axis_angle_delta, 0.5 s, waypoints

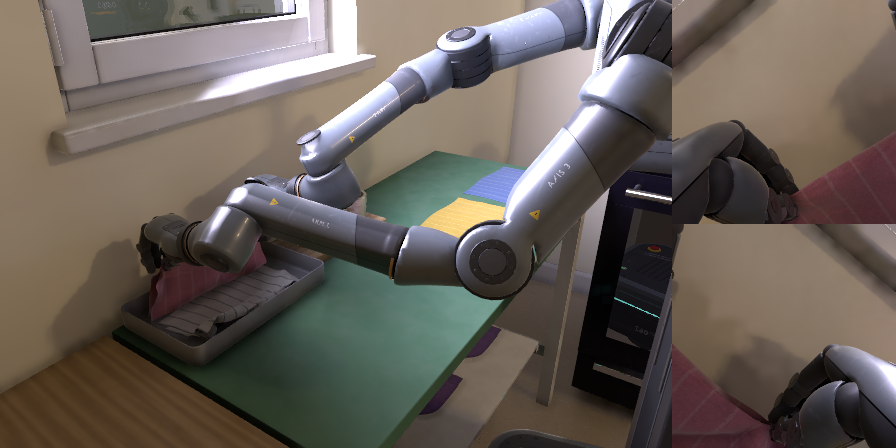R 700 120 895, 53 -12 -84, 82 -18 55, 0, tips 16 44 123, 24 54 124, 6 55 125, -13 49 121. L 752 301 896, 52 -18 -83, -79 27 -55, 0, tips 16 -43 124, 24 -54 124, 6 -53 126, -13 -47 121. Base. Camera 182 950 1344, 34 -84 -43, -93 -36 -3

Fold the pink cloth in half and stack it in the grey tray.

right position: -2.4 0.7 -2.6; rotation: 0.16 0.99 0.01 3.8; gripper: 0.1; thumb: 0.7 3.8 -2.3; index: -0.2 -2.0 -1.1; middle: 0.0 -1.5 -0.8; ring: 0.0 0.0 0.0
left position: -2.5 0.7 -2.5; rotation: 0.26 0.97 0.00 4.1; thumb: 0.8 -4.0 -2.4; index: -0.2 2.1 -1.1; middle: 0.0 1.6 -0.8; ring: 0.0 0.0 0.0
base: 0.0 0.0 0.0
